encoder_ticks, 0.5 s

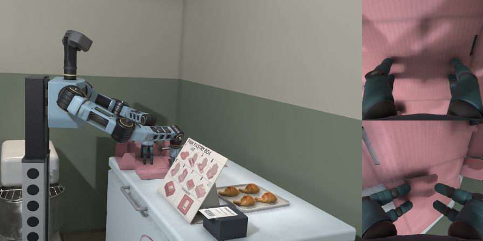R joints 62 21 -67 58 89 -61 -66, 606 -47 26, 14 56 -81, -5 82 56, 38, tips 18 -27 111, 19 27 112, -19 27 111, -19 -26 111. L joints 63 19 -78 87 64 -91 -23, 460 33 14, 0 1 -100, -3 100 1, 112, tips 19 64 132, 19 -66 131, -19 -68 130, -19 65 132. Torso joints 738. Base. Camera 217 -2080 612, 19 97 -17, 98 -18 6
2749,2291,1281,2703,3066,1355,1293,38,18,-27,111,19,27,112,-19,27,111,-19,-26,111,2761,2259,1156,3037,2775,1012,1791,112,19,64,132,19,-66,131,-19,-68,130,-19,65,132,738,0,0,2048

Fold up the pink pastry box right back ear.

2866,2327,1275,2766,3120,1169,1377,38,18,-27,111,19,27,111,-19,26,110,-19,-27,110,2754,2261,1153,3031,2770,1026,1783,111,18,64,131,19,-69,130,-19,-64,132,-19,62,132,737,0,0,2048
